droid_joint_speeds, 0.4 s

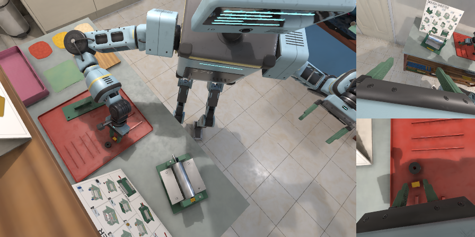R joints 57 82 -61 127 -140 68 89, 402 -433 32, 36 -22 -91, -54 -84 -1, 38. L joints 22 60 50 134 -76 90 -5, 367 368 352, 58 -52 -62, -67 -75 1, 110. Torso joints 413. Base. Camera 664 -170 947, -41 4 -91, -10 99 9

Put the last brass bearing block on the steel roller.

[0.00, 0.00, 0.00, 0.00, 0.00, -0.01, 0.00, 1.00, 0.00, 0.00, 0.00, 0.00, 0.00, 0.00, 0.00, 0.00, 0.000, 0.000, 0.000, 0.000]
